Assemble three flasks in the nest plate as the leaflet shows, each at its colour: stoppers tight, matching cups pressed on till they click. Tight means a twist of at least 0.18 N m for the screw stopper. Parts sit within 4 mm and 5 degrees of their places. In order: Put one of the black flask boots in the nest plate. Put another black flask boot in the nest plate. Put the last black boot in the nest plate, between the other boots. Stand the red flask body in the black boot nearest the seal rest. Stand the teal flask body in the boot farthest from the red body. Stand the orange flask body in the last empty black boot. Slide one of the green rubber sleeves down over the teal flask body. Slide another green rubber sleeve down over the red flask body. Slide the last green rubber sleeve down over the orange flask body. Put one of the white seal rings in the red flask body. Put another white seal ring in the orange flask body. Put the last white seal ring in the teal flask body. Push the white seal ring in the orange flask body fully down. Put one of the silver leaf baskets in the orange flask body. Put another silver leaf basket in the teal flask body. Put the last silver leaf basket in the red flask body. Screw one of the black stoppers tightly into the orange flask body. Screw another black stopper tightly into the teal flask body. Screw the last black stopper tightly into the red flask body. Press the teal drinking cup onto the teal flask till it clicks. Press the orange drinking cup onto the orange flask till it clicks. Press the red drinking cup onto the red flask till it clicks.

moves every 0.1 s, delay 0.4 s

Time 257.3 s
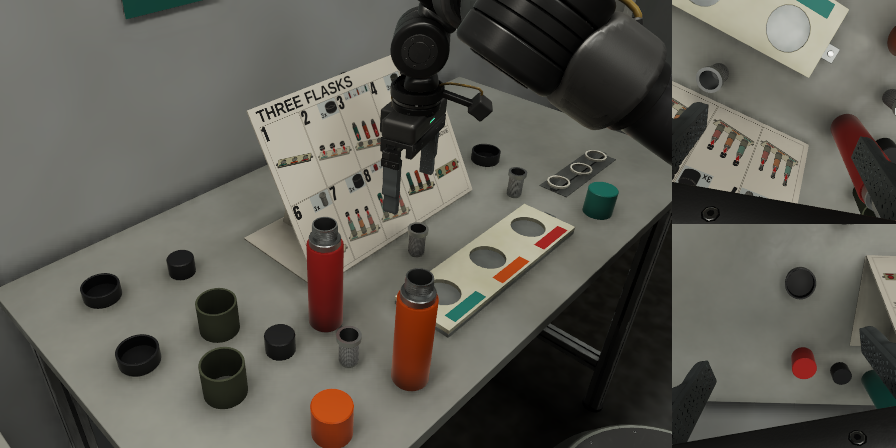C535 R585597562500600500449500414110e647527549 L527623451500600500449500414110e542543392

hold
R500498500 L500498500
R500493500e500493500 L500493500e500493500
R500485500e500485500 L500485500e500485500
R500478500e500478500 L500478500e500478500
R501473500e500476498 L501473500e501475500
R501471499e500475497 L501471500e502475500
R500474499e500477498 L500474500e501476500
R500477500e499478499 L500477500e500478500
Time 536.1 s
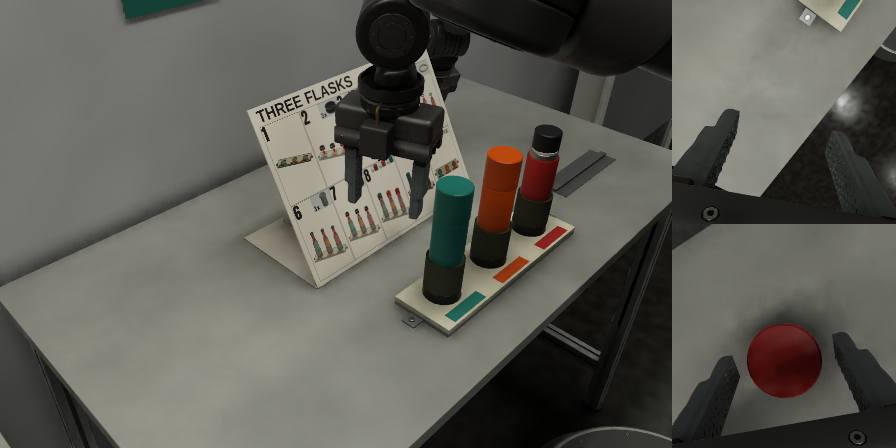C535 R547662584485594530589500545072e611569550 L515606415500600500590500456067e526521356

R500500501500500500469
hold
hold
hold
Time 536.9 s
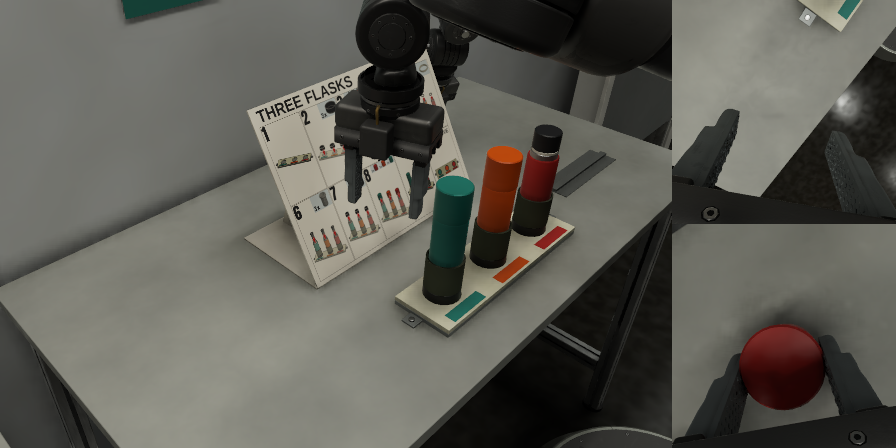C535 R547665584484594530589500546052e611571550 L515606415500600500590500456067e526521356

R507486493
R515473485
R525464475
R533466466
R535467460
R534468458
R532469456e512472507
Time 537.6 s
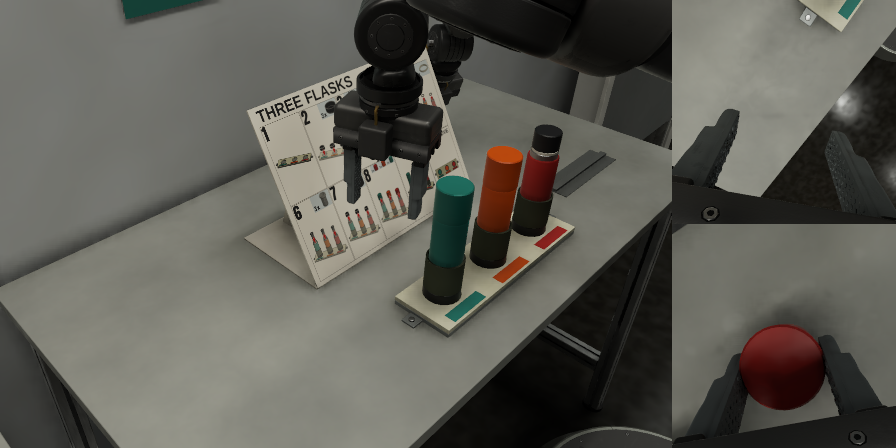C535 R550658580484594531589500546052e617561557 L515606415500600500590500456067e526521356

R530469455e505471500
R529469454e498463491
R527468453e494460485
R525468452e490455477
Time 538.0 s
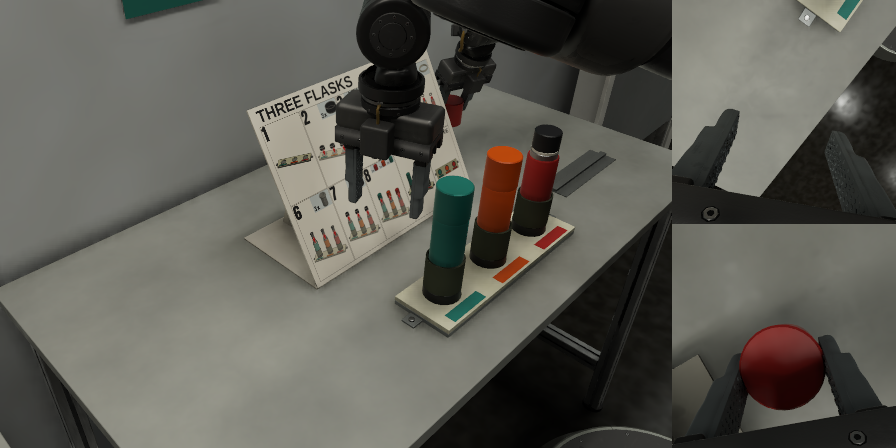C535 R565643562483594531589501546052e625550564 L515606415500600500590500457067e526521356

R522469451e488457472
R520468449e487453464
R518469448e487457462
R516468447e488460459
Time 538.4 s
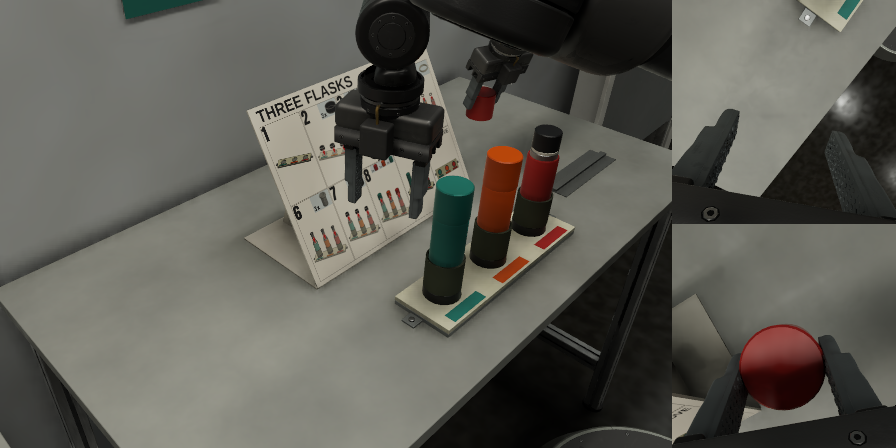C535 R576631544484594531589501546052e623534559 L515606415500600500590500457067e526521356

R513469447e490458452
R510470446e492460449
R508472445e493467450
R506477442e492477451
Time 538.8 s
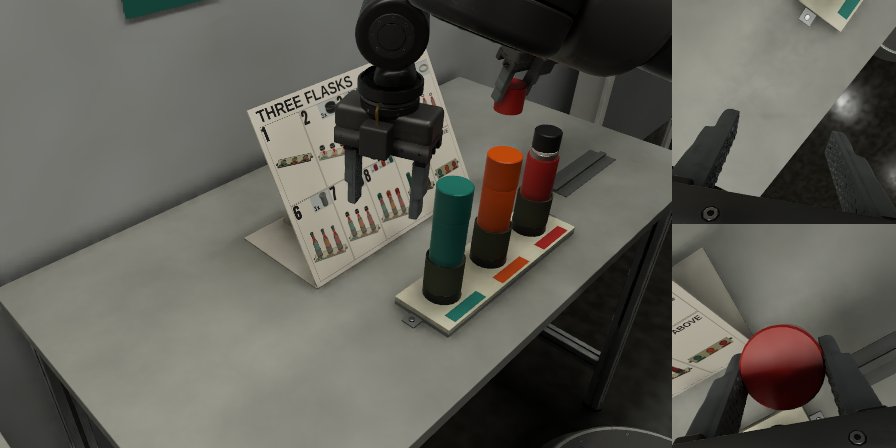C535 R582620526484594531589500546052e618517545 L515606415500600500590500456067e526521356

R504481442
R502485448
R500489458
R500494475
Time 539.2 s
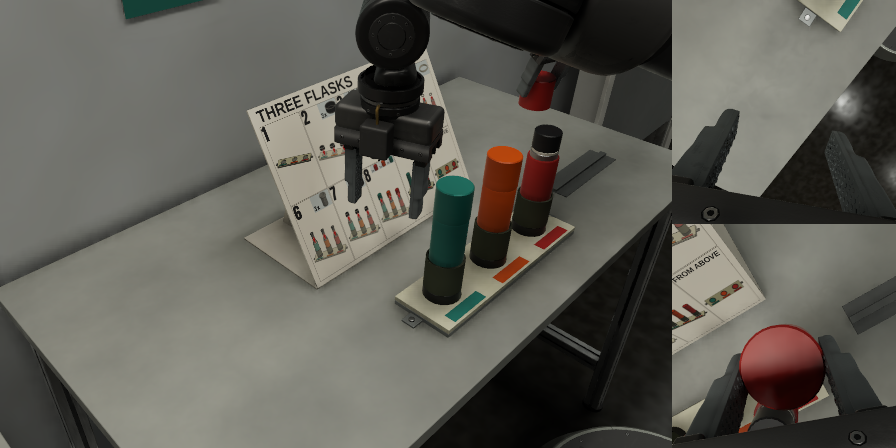C535 R586607502484594531589500546052e615504525 L515606415500600500590500456067e526521356

hold
R500500500
hold
hold
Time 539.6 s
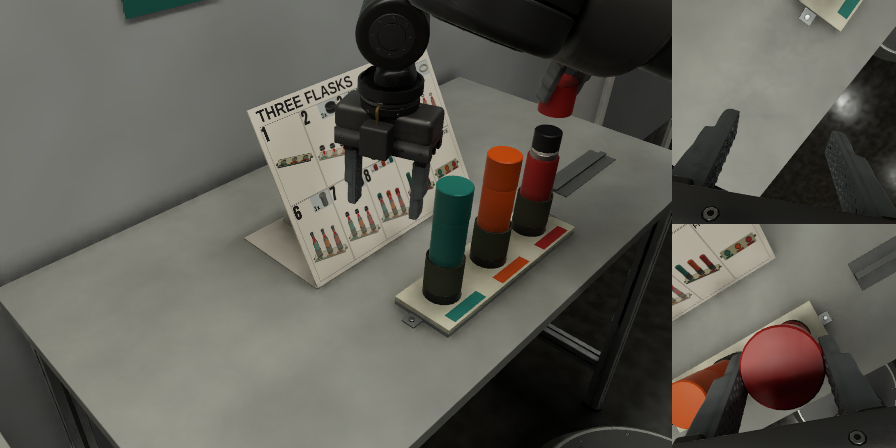C535 R587603486484594531589500546052e613500510 L515606414500600500590500456067e526521356

R500506505
R500512510
R500515513
R500513511
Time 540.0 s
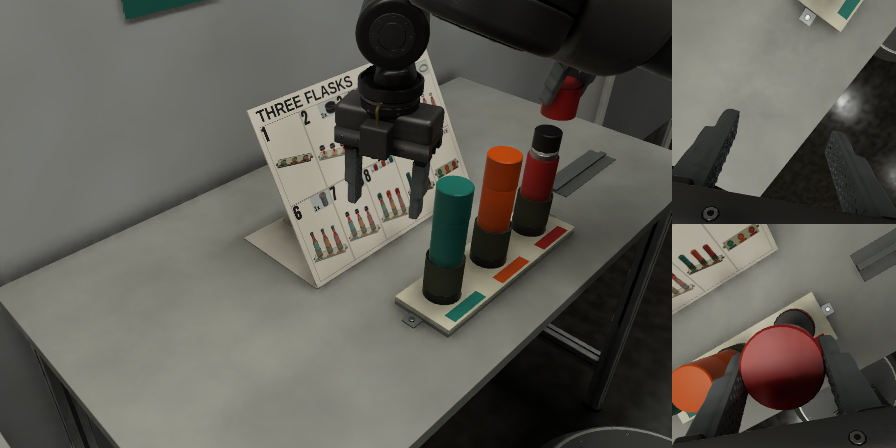C535 R587603485484594530589500546052e613500510 L515606415500600500590500456067e526521356

R501513507
R501512503
R501510500
R500508500
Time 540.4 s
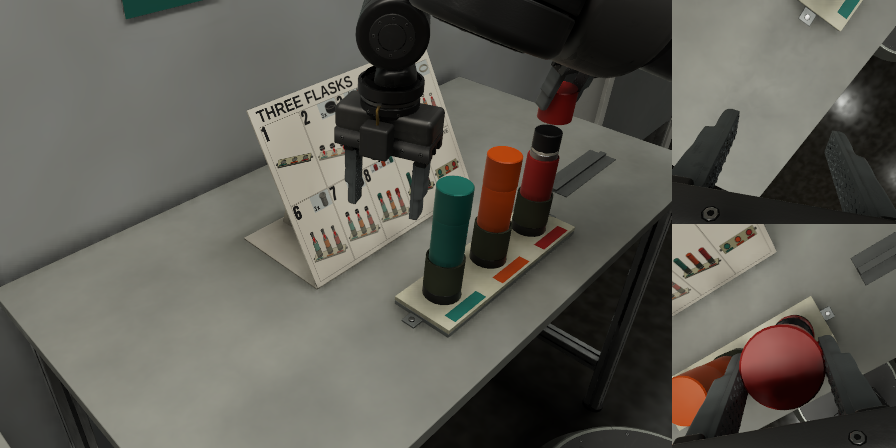C535 R586608489485594530589500546052e611504514 L515606415500600500590500456067e526521356

R500508501
R500507501
R500504500
hold
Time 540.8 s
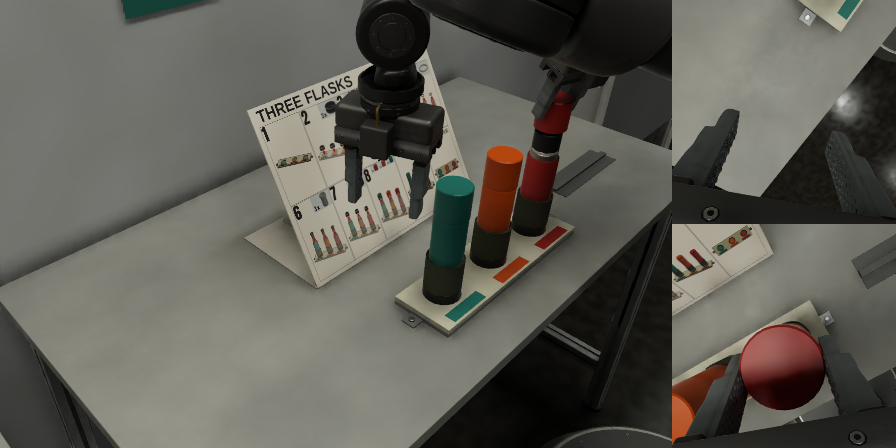C535 R587612490484594531589500546052e609507514 L515606414500600500590500456067e526521356

hold
hold
R500508500
R500515500e493510495
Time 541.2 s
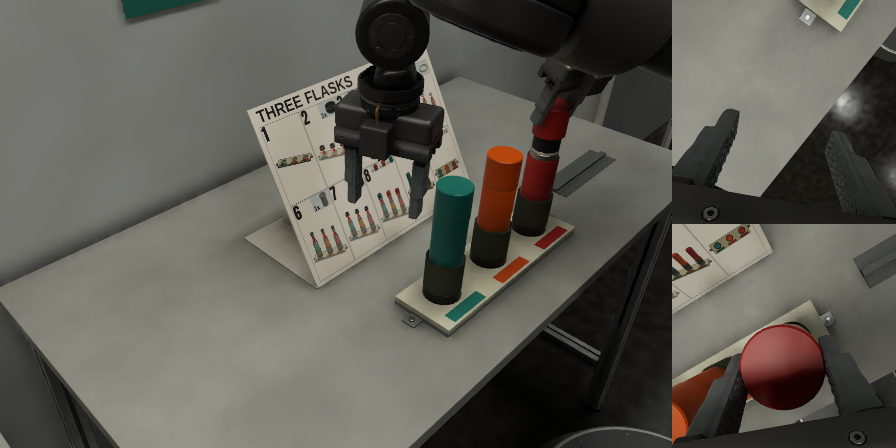C535 R587614490484594530589500546052e607509514 L515606415500600500590500456067e526521356

R500520500e491513495
R500518500
R501512500
hold
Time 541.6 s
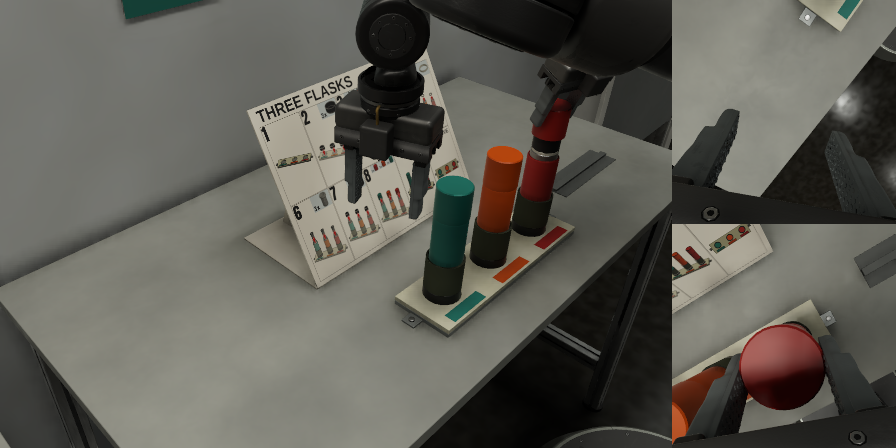C535 R587616490485594531589500546052e606511513 L515606415500600500590500456067e526521356

hold
R500499500
hold
R500501500
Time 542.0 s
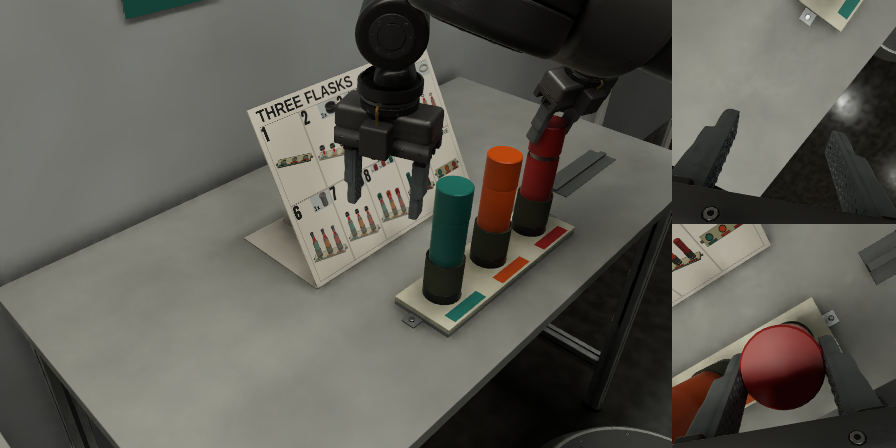C535 R587622490485594531589500546052e604515512 L515606415500600500590500456067e526521356

R500505500
R500508500
R500508500
R501508501
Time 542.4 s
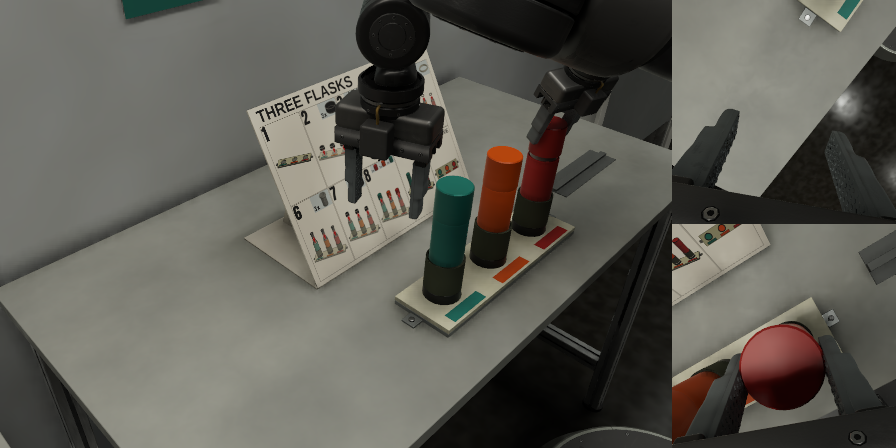C535 R587622490484594531589500546052e604515512 L515606415500600500590500456067e526521356

R501511501
R500512501
hold
R500508501
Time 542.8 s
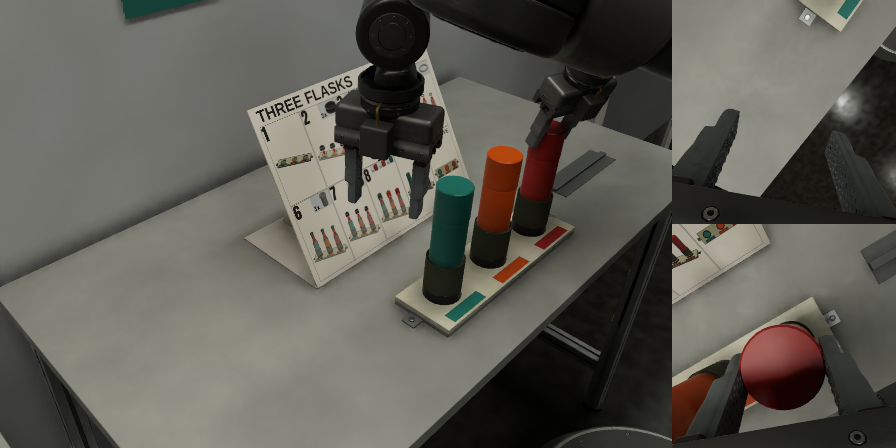C535 R587624490484594531589500546052e602516512 L515605414500600500590500456067e526521356

R500503501
R500500501
R500497501
hold
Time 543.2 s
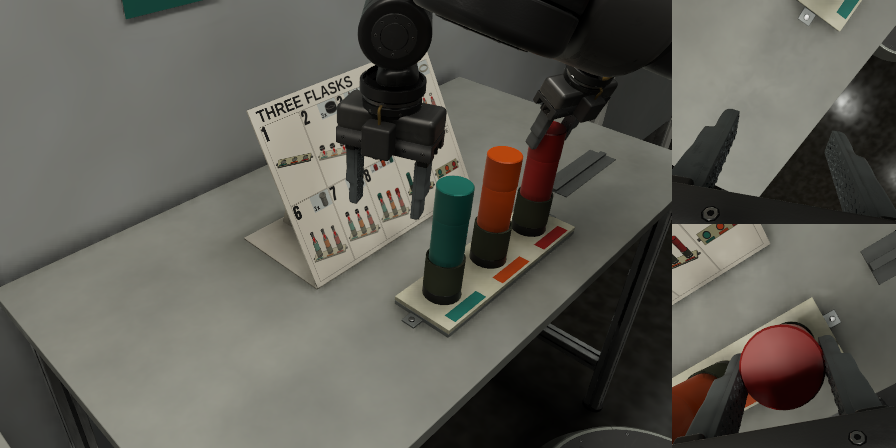C535 R587624490484594531589500546052e602517512 L515606414500600500590500456067e526521356

R501497500
hold
hold
R500499500
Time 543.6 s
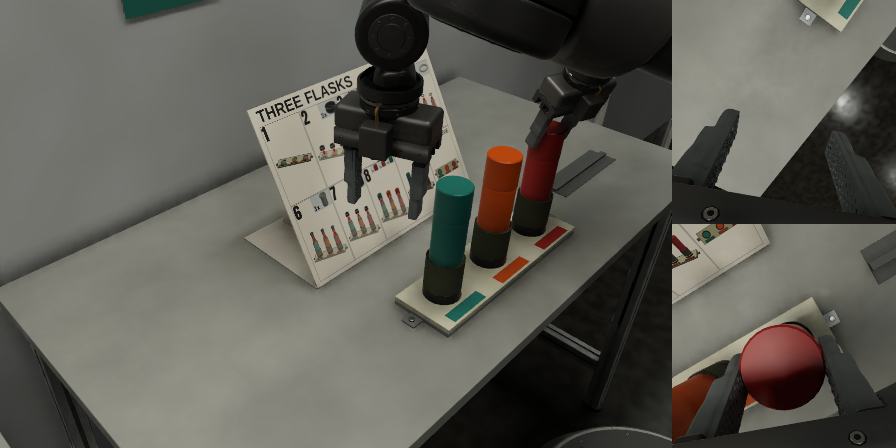C535 R586623490484594530589500546052e603516512 L515606415500600500590500456067e526521356

hold
R500500499
R500502499
R500503499
R500502500500500500515
hold
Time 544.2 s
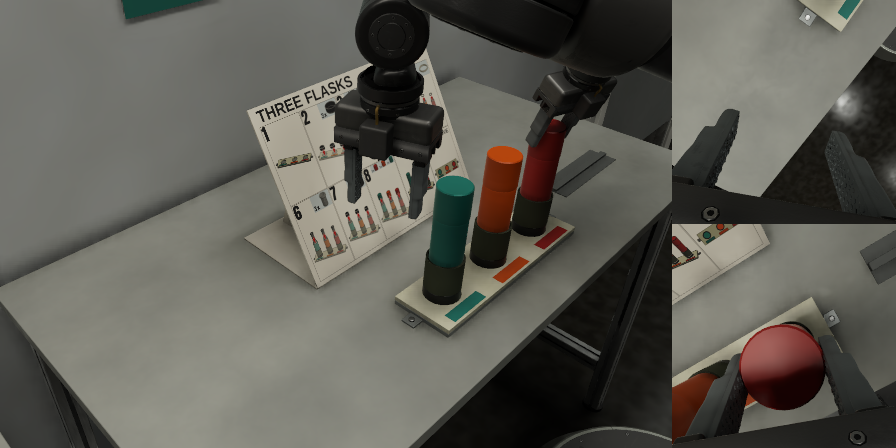C535 R586623490484594530589500546052e603516512 L515606415500600500590500456067e526521356

hold
hold
hold
hold
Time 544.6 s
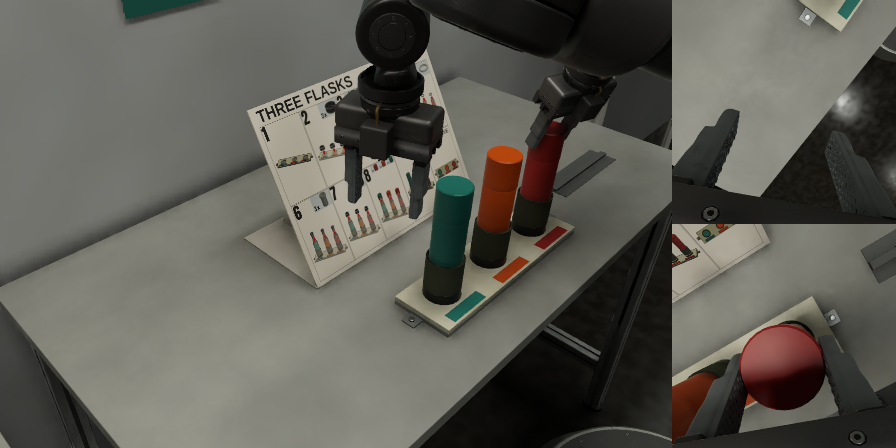C535 R586624490485594531589500546056e602517512 L515606415500600500590500456067e526521356

R501485501500500500540 L500500500500500500540
R504469504500500500540 L500500500500500500540
R510458514500500501529 L501500500500500500540
R518459524e533463525 L502499500500500500540
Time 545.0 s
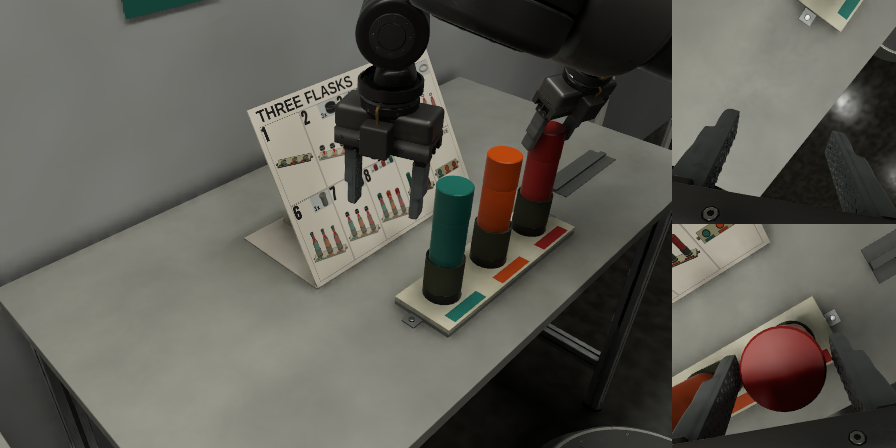C535 R586624490484594530589500546067e602517512 L515606415500600500590500456067e526521356

R525464534500500500500 L501499501500500500526
R528471539
R526478537
R521483529 L500500500
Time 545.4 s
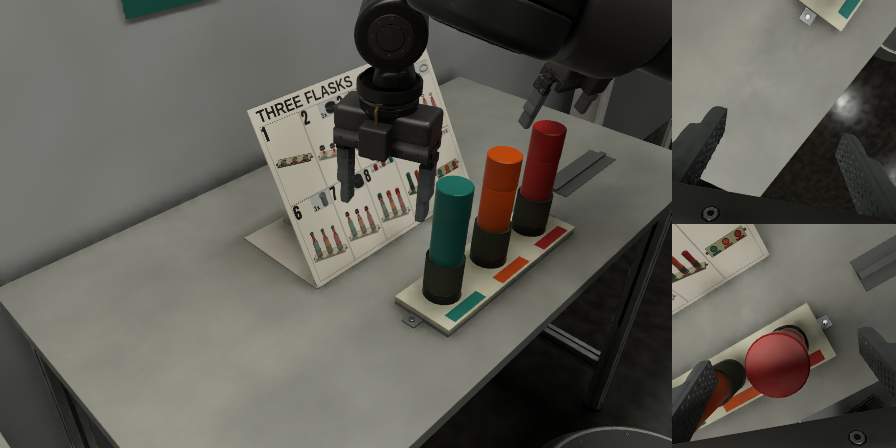C535 R591608496483594530589501546110e612505518 L515606414500600500590500456106e526521356

R512490516
hold
hold
hold
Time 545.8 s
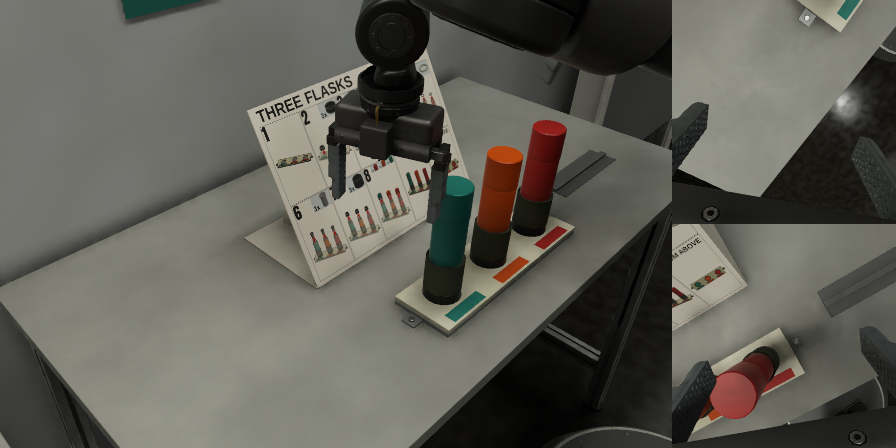C535 R601600510484594530589501546110e626497532 L515606415500600500590500456110e526521356

hold
hold
hold
hold
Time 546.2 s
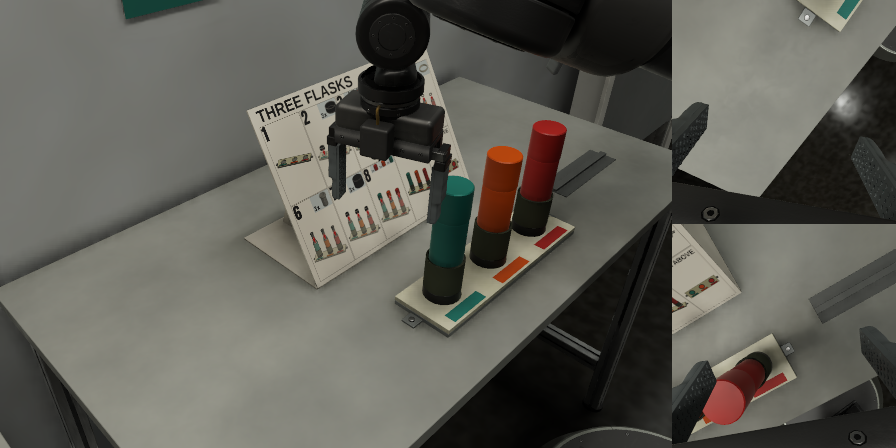C535 R601599510484594531589500546110e628496534 L515606414500600500590500456110e526521356

hold
hold
hold
hold
hold
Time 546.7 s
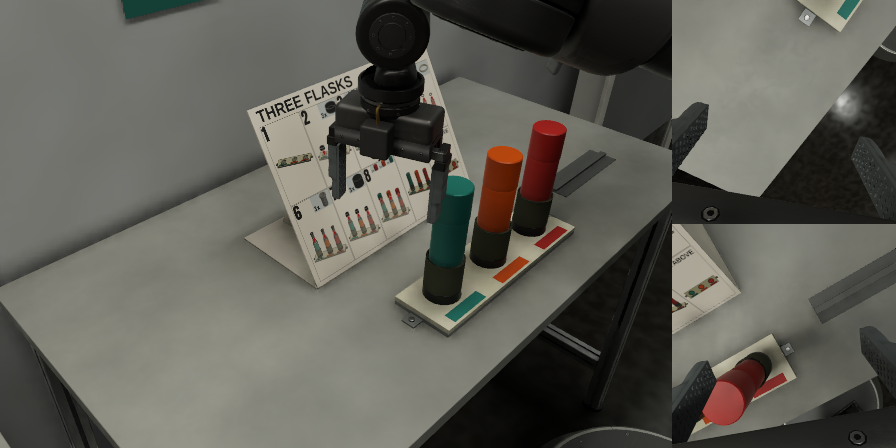C535 R601599510484594531589500546110e628496534 L515606415500600500590500456110e526521356

hold
hold
hold
hold
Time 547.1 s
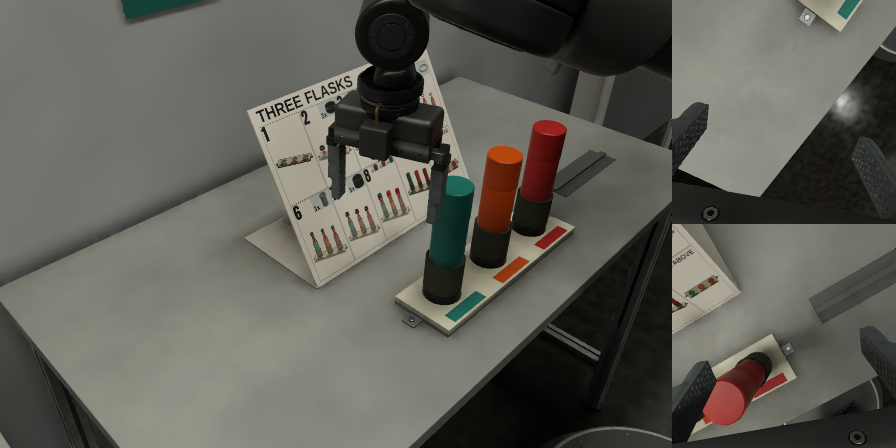C535 R601599510484594531589500546110e628496534 L515606415500600500590500456110e526521356

hold
hold
hold
hold
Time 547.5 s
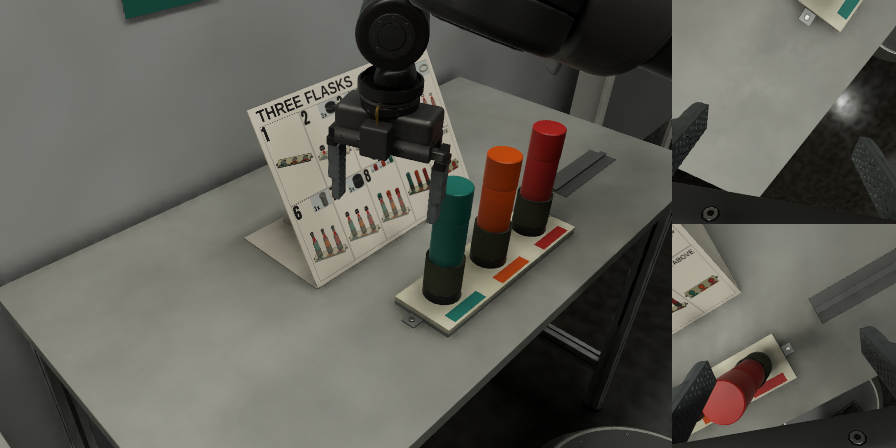C535 R601599510484594531589500546110e628496534 L515606415500600500590500456110e526521356

done
